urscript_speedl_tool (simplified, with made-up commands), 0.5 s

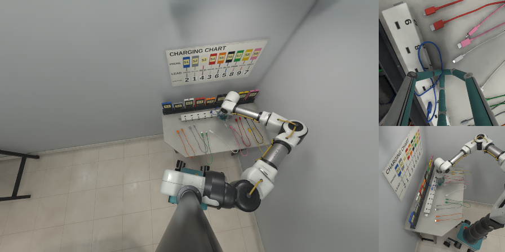R 262 1057 477, 0 100 0, -61 0 -79, 0, tips 0 -5 200, 4 3 201, -4 3 201. Base. Camera 1084, 0 93 36, 100 0 0

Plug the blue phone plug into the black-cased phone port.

speedl(in_tool([0.023, 0.009, -0.054, 0.00, 0.00, 0.00]), a=5)
rq_move(238)
set_thumb([0.000, 0.000, 0.000])
set_index([0.000, 0.000, 0.000])
set_middle([0.000, 0.000, 0.000])
set_base([0.000, 0.000, 0.000])
